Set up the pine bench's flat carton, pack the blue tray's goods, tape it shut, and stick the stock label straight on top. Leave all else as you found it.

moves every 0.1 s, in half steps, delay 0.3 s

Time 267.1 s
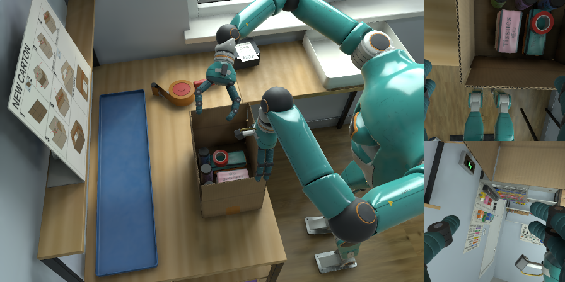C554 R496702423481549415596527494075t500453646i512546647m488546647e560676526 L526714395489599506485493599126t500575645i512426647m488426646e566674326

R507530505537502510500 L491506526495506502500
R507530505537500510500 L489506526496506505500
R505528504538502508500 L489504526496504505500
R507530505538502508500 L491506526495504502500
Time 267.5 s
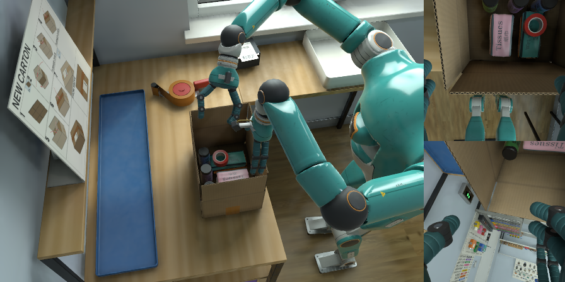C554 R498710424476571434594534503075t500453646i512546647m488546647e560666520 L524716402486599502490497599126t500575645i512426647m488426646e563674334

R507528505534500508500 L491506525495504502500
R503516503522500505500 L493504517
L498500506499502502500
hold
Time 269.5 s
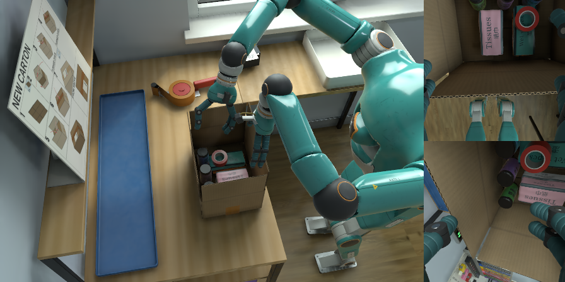C554 R495721427473586456592536513078t500450645i512546647m488546647e556663510 L525718408483599501493498600126t500575646i512426647m488426646e561676339

R510508572474488474500 L484492461520496504500e525506443
R512510573475488472500 L487494459521496502500e523514447
R511510570476488474500 L487496459522496501500e525518448
R509514569476488474500 L484498461521494502500e526520450
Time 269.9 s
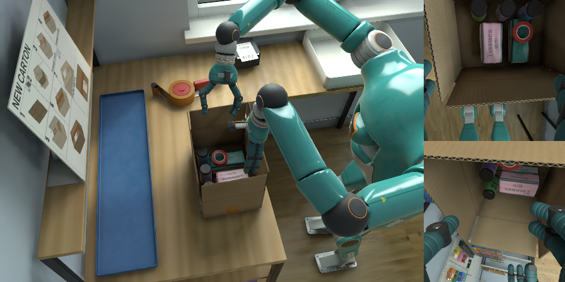C554 R500719441491581442596523516076t500452646i512546647m488546647e561668523 L520714401482597513491485598126t500575646i512426647m488426646e564676330

R509522565478488475500 L487508466519496502500
R509554534486492481500 L491548485513498501500
R509574495494500489500 L493576512
R510560448503506493500 L490566552
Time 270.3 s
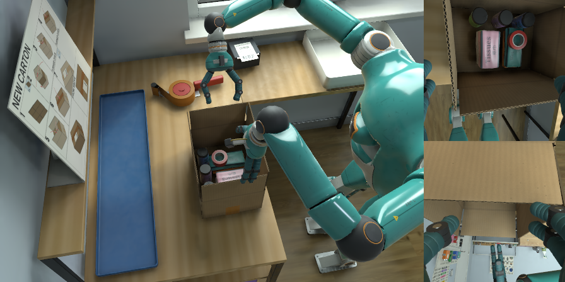C554 R503721456511569429597507522076t500453646i512546647m488546647e564676530 L517713392479594528487469594126t500575645i512426647m488426646e569679318

R513532416509512495500 L487536584
R514534408512510497500 L486534592496500500500
R512550418515508496500m500498500 L488554587490500498500
R507558444511506494500 L492574568480500496500m500505502
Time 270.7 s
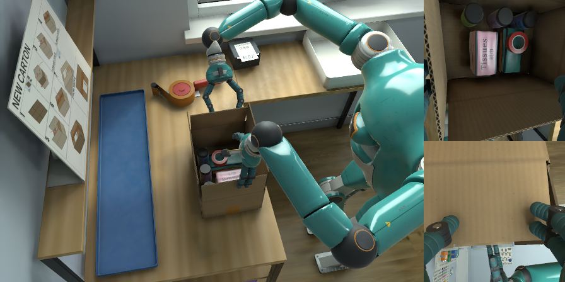C554 R505734449515567427598499519077t500453646i512546647m488548647e560683529 L514726401479593531487466593126t500575645i512425646m488424645e566687321

R505556469506504492500 L496584550471498496500i500503501m500506503
R503544488503504493500 L497578531467498496500i500503501m500506503
R500524500502502494500 L499564517467498495500m500506503
R496488524 L501544507476498496500i500501500m500507503
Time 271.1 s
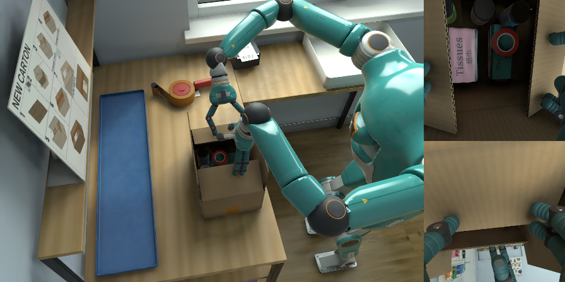C554 R507743437515571432599494516076t500453645i512546647m488546647e556684523 L512738415481596519487478597126t500575645i512425646m488423645e559689335

R492452549e519472521 L501524503487500499500i500499500
R490422557e524458526 Lm500507503e499498506
R494414548501498503500 Lt500500501
R494444528 Lm500507503
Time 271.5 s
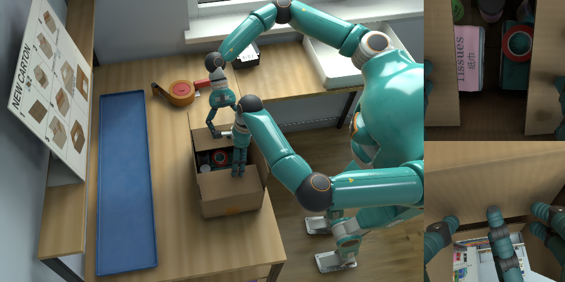C554 R506742441517571432599491514076t500453646i512546647m488546647e556684523 L512749418483599498486500599126t500575645i512427647m488424646e555691352

R498484510 Lm500507503
Lt500499500m500507503
hold
Lm500508503
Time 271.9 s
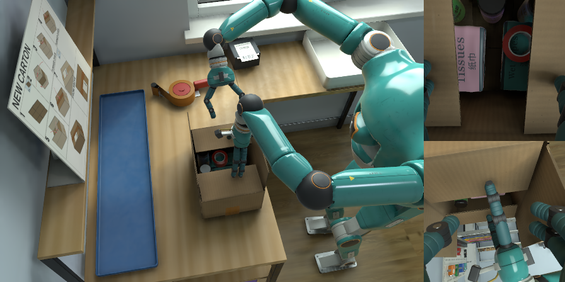C554 R506731448516572433599492515076t500453646i512546647m488546647e559679526 L512749418483599498486500599126t500575646i512426647m488425646e555691352

hold
R498500499 Lm500508502
R496500500
Lm500508502
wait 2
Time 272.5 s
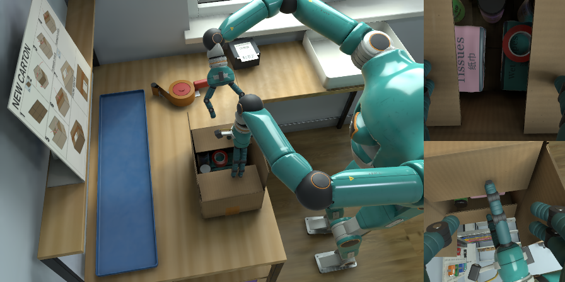C554 R506731448516572433599492515076t500453646i512546647m488546647e559679526 L512749418483599498486500599126t500575645i512426647m488426647e555691352

R490496498504492511500t500508500i500492500m500492500 Lm500506502
R483492495507482523500t500511500i500488500m500488500
R479490493508478527500t500510500i500488500m500488500
R479492493508478527500t500507500i500494500m500494500 L500508500m500505502
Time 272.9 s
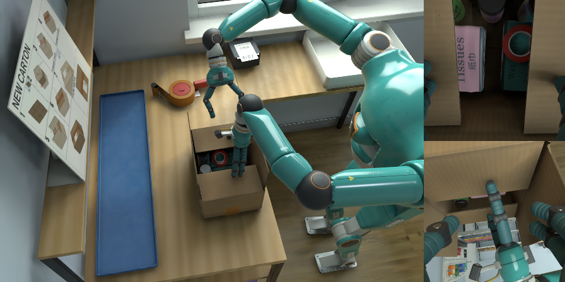C554 R505730448516573434598494517074t500454646i512545647m488545647e559679525 L512749418483599498486500599126t500575645i512426647m488427647e555691352

R478492495510478528500t500508499i500495499m500494499 Lt500499501
R478492495510478528500t500503500i500497500m500497500
R479492493508478527500t500506499i500494499m500495499 Lm500505502
R479492493508480527500t500516496i500486498m500487498
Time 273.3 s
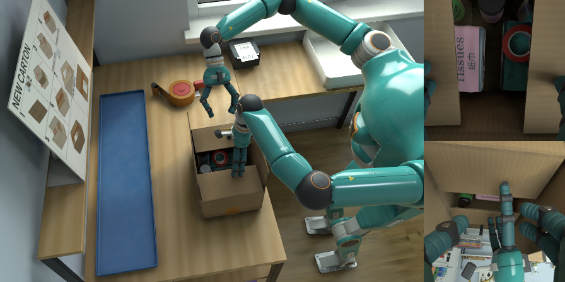C554 R500728447510580441593513534051t500466645i512534647m488534646e557677521 L512749418483599498486500599126t500575646i512426647m488427647e555691352

R478492495510480528500t500504500i500497500m500497500 Lm500504502
R480492496510478528500t500497501i500502501m500502501
R481492494510478528500
R481492494510478528500t500495501 Lt500501499
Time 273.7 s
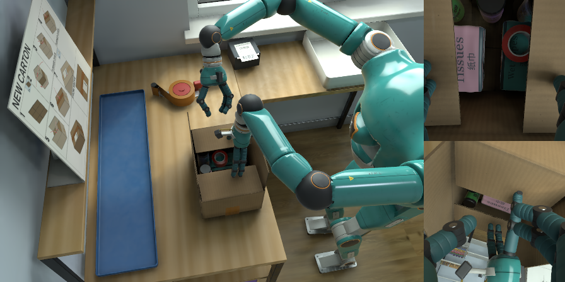C554 R495727445502585447582529549030t500477643i512524645m488525645e556675519 L512749418483599498486500599126t500574646i512426647m488427647e555691352

R478492495508478527500m500501500
R478492495509480526500
R480492496509480526500 Lm500503501
R481492494510478528500e501488494
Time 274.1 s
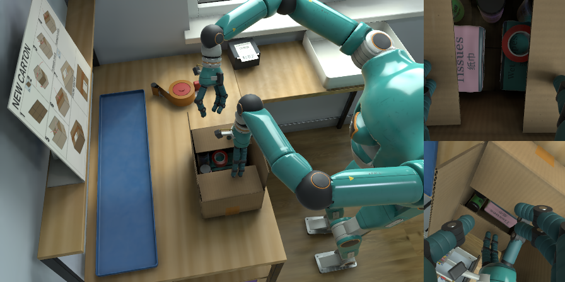C554 R492725444493588452567539563043t500470645i512529647m488530647e555674517 L512749418483599498486500599126t500575646i512426647m488427647e555691352

R481492494510478528500e503488497
R481492494508478527500e503492499
R478494495508480527500
R478492495508480527500 Lm500502500
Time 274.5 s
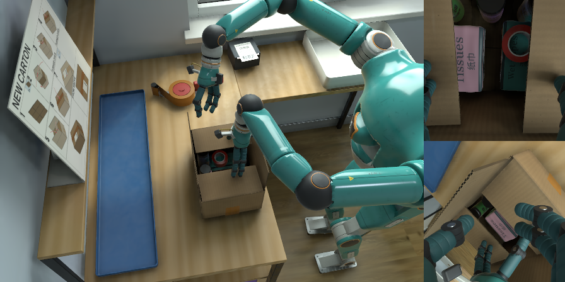C554 R486723443481588457545547576043t500469645i512530647m488530646e555671516 L512749418483599498486500599126t500575645i512426647m488427647e555691352

R480494496508478527500
R480494496510478528500
R480494496510478528500
R481492494508478527500 Lm500502501
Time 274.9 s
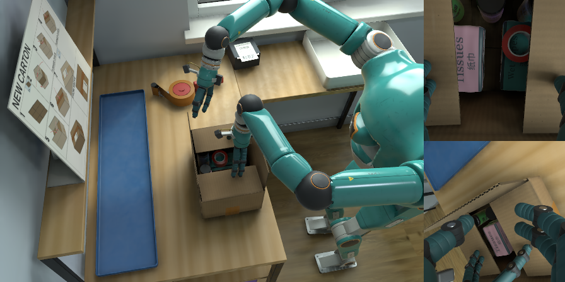C554 R482721442470586458522549585043t500469645i512530647m488530646e555671516 L512749418483599498486499599126t500575645i512426647m488427647e555691352

R480492496508478527500
R480492496508480527500 Lt500501500
R480494496508480527500
R480494496508478527500
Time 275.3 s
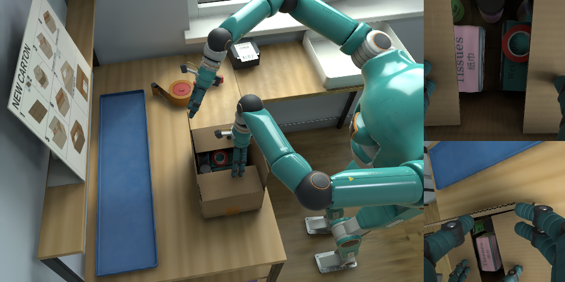C554 R477719441460581458497544590043t500469645i512530647m488530646e555671516 L512749418483599498486499599126t500575645i512426647m488426646e555691352

R477494497510478528500
R477494497510480528500
R480494496508478527500 Lm500501501
R480496496508478527500
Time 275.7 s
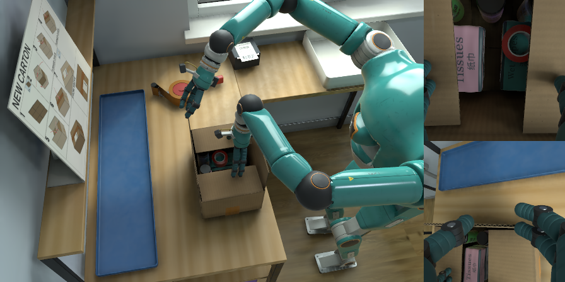C554 R473718440451576456477537590043t500469645i512530647m488530646e556672517 L512749418483599498486500599126t500575645i512426647m488427647e555691352

R477500492508478527500
R478510486509480526500
R478540475507486518500e486516483
R489566469504492511500
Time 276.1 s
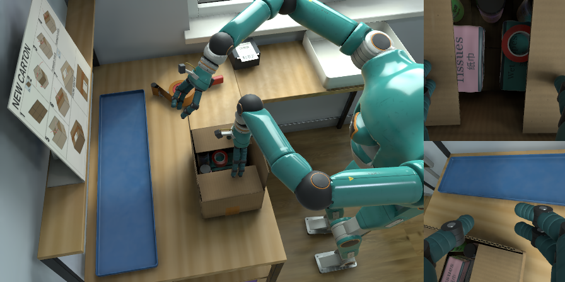C554 R469716439444568453456524586043t500469645i512530647m488530646e556674518 L512749418483599498486499599126t500575646i512426647m488426647e555691352

R531562483500496504500
R573548503 L501504498m500501500
R589546515
R586558513
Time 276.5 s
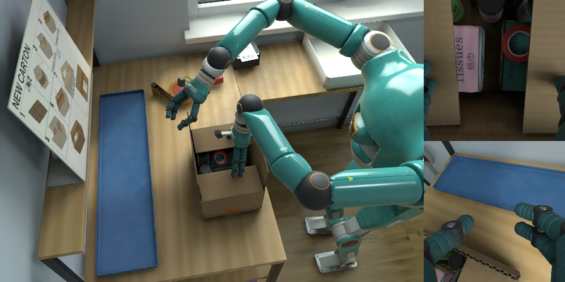C554 R466726433441563450445514582043t500469645i512530647m488530646e553678515 L512749418483599498486499599126t500575645i512426647m488426647e555691352

R553550508
R515530505503500499500 Lt500499500
hold
hold
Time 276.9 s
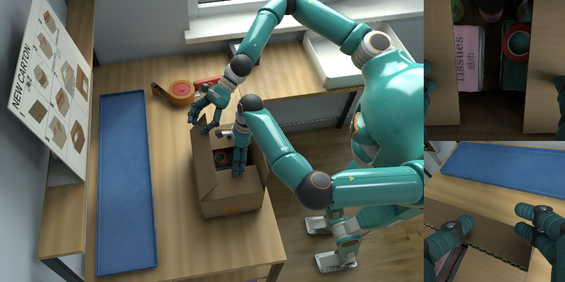C554 R484734435440562449445515582044t500469645i512530647m488530646e559680526 L512749418483599498486499599126t500576645i512426647m488426646e555691352

R497508501
R501508503504500500500 L502498496
R514518504516496498500 L509466495
R524530506526492496500 L516434494t500499501
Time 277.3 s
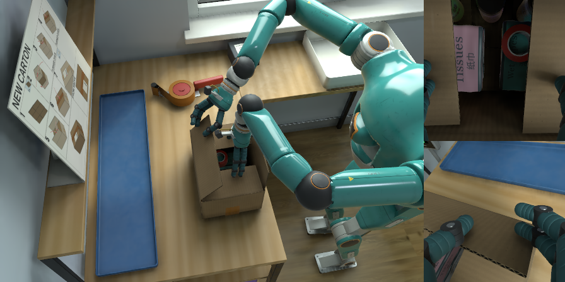C554 R484735435441562449445515582044t500469645i512530647m488530646e559681526 L512749418483599498486499599126t500576645i512426647m488426646e555691352

R518528504529494489500 L517426492m500500501
R508522501528498480500e479474458 L514440493m500499500
R502520501527502473500e476474450 L507452494
R500518500525504472500t500501500e475480448 L506456496
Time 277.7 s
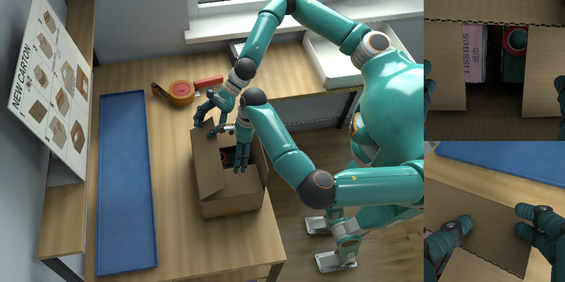C554 R488739436445571456442506581044t500468645i512530647m488530646e558678524 L515738417483599498486499599126t500575646i512426647m488427647e556685350

R497518501525504472500 L506458496
R496518500525504472500 L506458496
R496518498525504472500 L511456494
R494522498526504474500 L522456494
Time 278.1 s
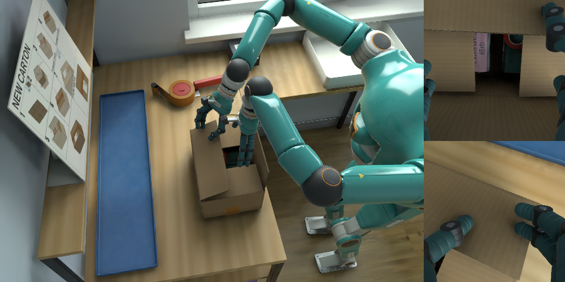C554 R488741436459586470445503583044t500468645i512530647m488529646e553674513 L517728416483599498486500599126t500575646i512426647m488426647e557680349

R490530498522502484500t500502501m500501501 L547460497500498500500
R488536497517502490500 L572468499500498504500
R489532500512502497500 L584488502498500514500
R492524499t500501500 L583508505496500524500
